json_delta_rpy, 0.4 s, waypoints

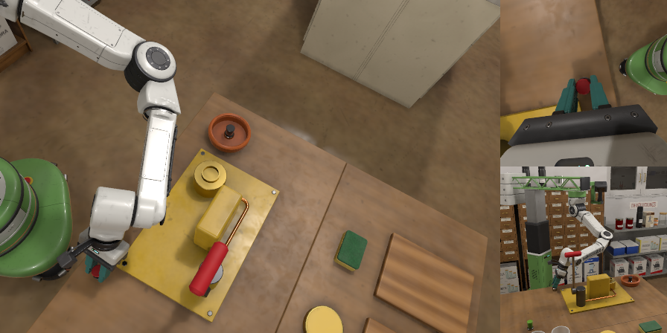R 431 -502 30, -32 -28 -90, -66 75 0, 26. Camera 571 -714 897, 30 40 -87, 94 -30 18

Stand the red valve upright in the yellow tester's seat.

{"arm": {"position": {"x": 5.3, "y": 3.3, "z": 24.9}, "rotation": {"roll": 0.0, "pitch": 0.0, "yaw": 0.5}, "grip": 0.00}}
